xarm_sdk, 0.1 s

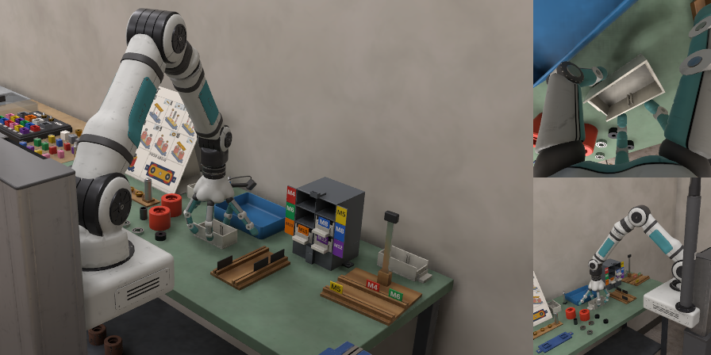R 546 195 35, 0 0 -100, -100 -3 0, 79, tips 0 -48 146, 113 -36 129, 28 38 147, -28 38 147, -112 -37 130. Base. Camera -561 -976 852, 69 62 -38, 68 -73 4
arm.set_servo_cartesian([546.3, 194.9, 35.3, -179.9, 0.1, -88.5])
arm.set_gripper_position(422)
arm.move_thumb(0.0, -47.6, 146.3)
arm.move_index(113.1, -36.3, 128.9)
arm.move_middle(27.5, 38.4, 146.5)
arm.move_ring(-27.5, 38.0, 146.7)
arm.move_little(-112.5, -36.6, 129.5)
base.move(0.0, 0.0, 0.0)

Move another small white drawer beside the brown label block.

arm.set_servo_cartesian([546.4, 194.9, 35.3, -179.9, 0.1, -88.5])
arm.set_gripper_position(375)
arm.move_thumb(0.0, -43.6, 146.3)
arm.move_index(113.8, -36.6, 128.0)
arm.move_middle(24.5, 34.4, 146.5)
arm.move_ring(-24.5, 33.9, 146.7)
arm.move_little(-112.1, -36.2, 129.9)
